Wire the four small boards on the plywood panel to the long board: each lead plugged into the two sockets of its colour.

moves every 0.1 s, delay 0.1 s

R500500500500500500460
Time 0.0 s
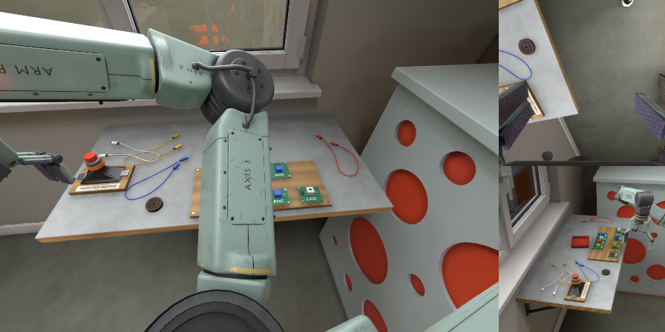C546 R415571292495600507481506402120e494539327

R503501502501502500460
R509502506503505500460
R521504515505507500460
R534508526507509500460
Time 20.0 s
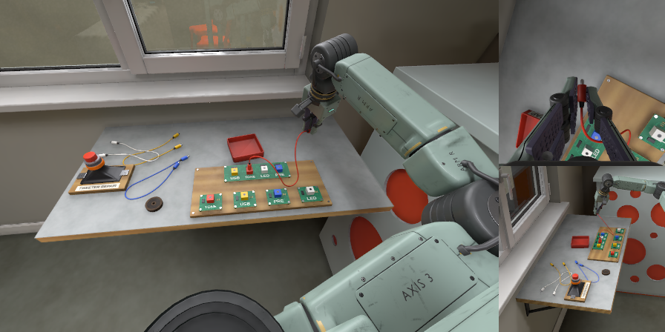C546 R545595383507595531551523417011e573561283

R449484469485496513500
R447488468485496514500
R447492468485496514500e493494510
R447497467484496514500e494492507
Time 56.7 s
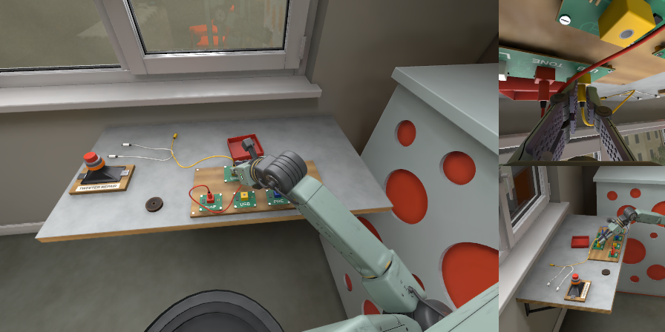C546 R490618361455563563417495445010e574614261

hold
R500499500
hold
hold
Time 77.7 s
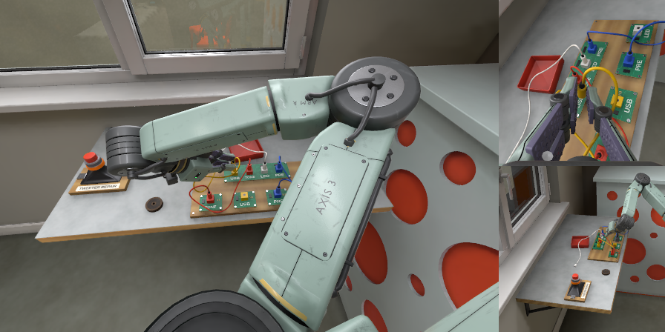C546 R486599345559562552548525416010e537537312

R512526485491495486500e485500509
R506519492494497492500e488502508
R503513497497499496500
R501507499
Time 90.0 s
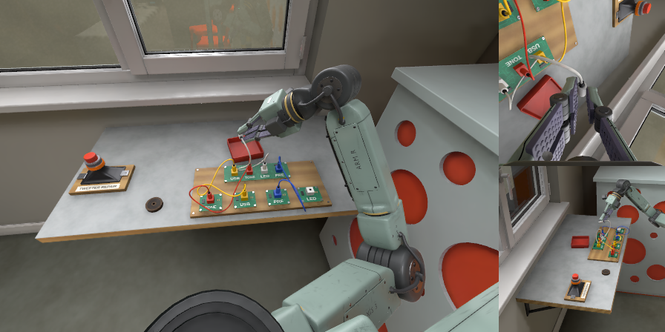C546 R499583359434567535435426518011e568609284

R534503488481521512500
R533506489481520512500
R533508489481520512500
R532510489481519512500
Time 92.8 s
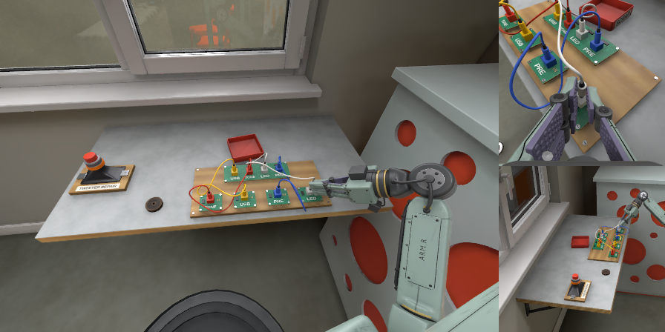C546 R549617343432559543554501584011e566632246

R499508501
R499509501
R499510501
R500510501
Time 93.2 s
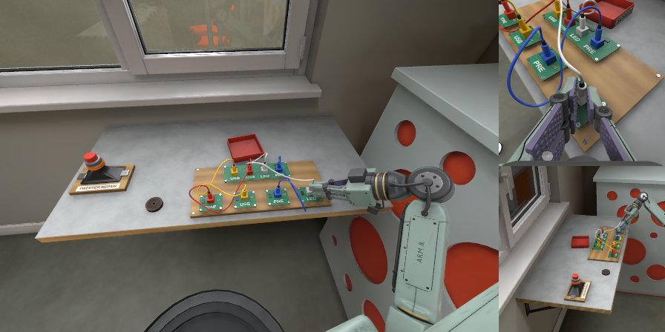C546 R549619343431558544554501584011e565633245

hold
hold
R499507501
R499504501
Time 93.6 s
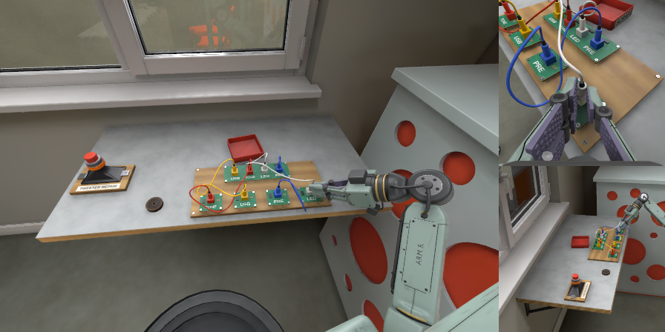C546 R549619343431557544554500584011e564634245

R499502501
R500499501
hold
R500499500
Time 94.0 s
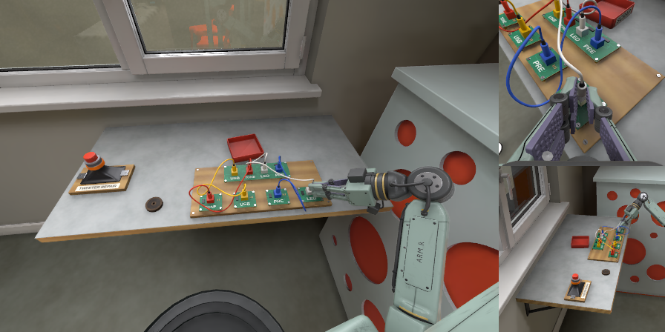C546 R549618343431559543554501584011e565633245

hold
hold
R500500500500500500513
R500501500
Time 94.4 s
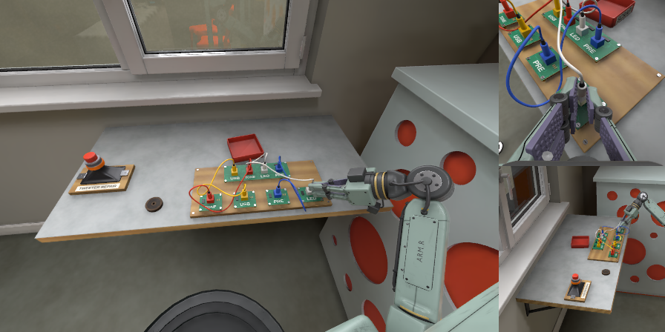C546 R548618343432559543554501584011e565632245

hold
hold
R500501500
hold
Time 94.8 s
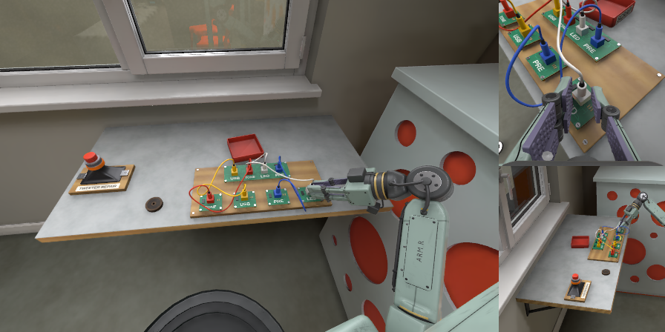C546 R548619343432559543554501584024e565632245

hold
hold
R503493498
R506483494500500499500
R508470487497500495500e514479501
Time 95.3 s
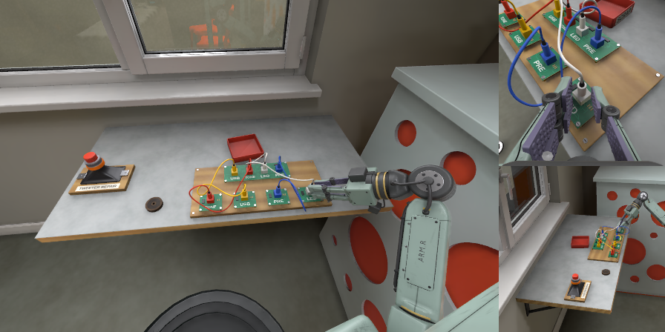C546 R549617342432559543554501584024e566632245

R508459481495500492536e519470503
R505455477492500488500e524458500
R501457476491500487500e525450494
R500464479492500487500e520453495
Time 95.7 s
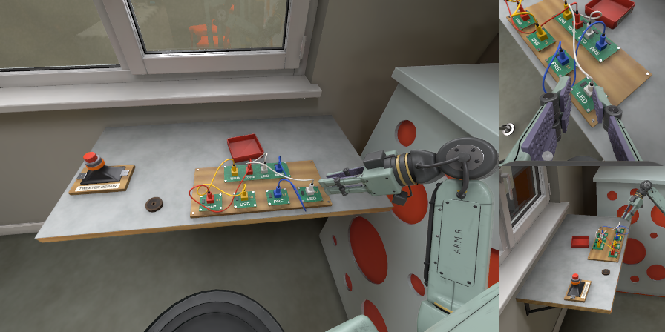C546 R552600334441572537554501584031e573620245

R499474484493499490500e513464498
R499483490495499492500e509472500
R499491494497500495500e505483499
R499496497498500498500e502494500
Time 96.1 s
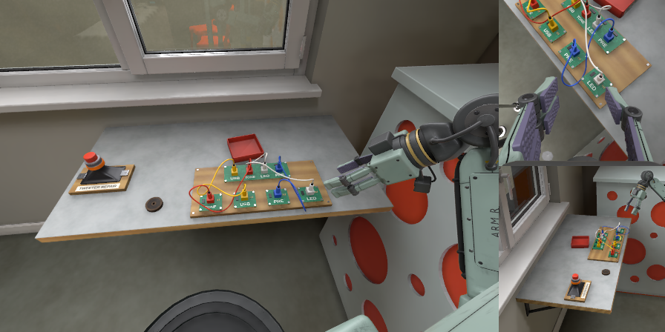C546 R552590328452582531554500584060e580603244

hold
R500501501
hold
hold
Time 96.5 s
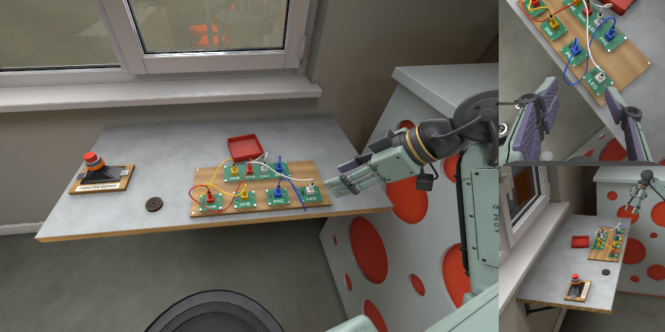C546 R551589328453583529554501584060e580601244

hold
hold
hold
hold
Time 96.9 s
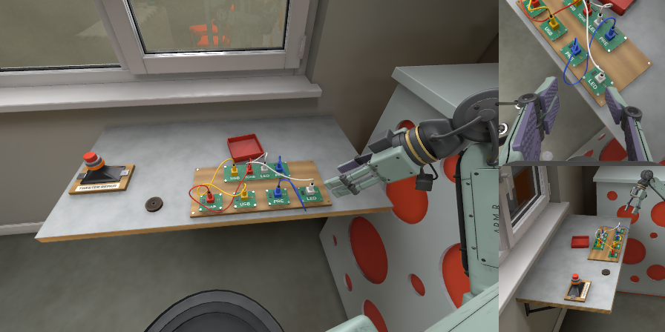C546 R551589328453583529554501584060e580601244

hold
hold
hold
hold
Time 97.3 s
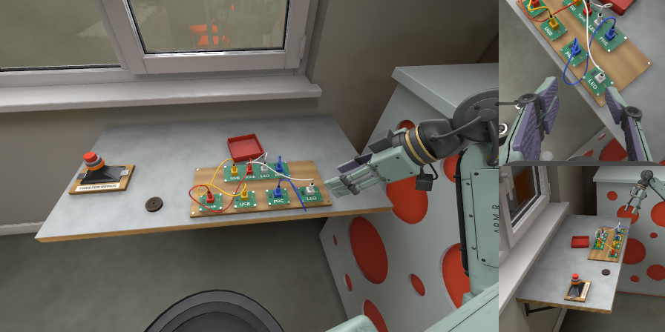C546 R551589328453583529554501584060e580601244

done
